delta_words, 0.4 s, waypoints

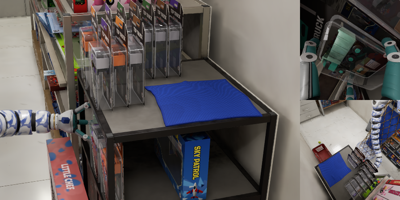R -176 797 1560, 100 0 4, 0 100 0, 142, tips 0 -85 145, 76 43 144, -79 46 142. Camera 1472, 0 41 91, 100 -1 0

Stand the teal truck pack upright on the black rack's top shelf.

R right 0 close 5t500506501i487492505m516491507
